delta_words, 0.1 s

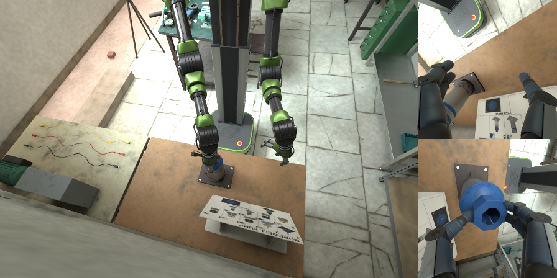R -73 890 370, 3 96 29, 11 -29 95, 49, tips 0 -32 145, 12 34 147, -12 33 147. L 228 924 400, -19 96 22, 62 29 -73, 116, tips 0 67 146, 12 -66 147, -12 -66 147. Base. Camera 1961, -9 87 48, 99 10 0

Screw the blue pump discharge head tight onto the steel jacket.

R away 1 cw 32 close 15t500533488i500472492m500473492 L right 0t500501500i500500500m500500500 B500500500
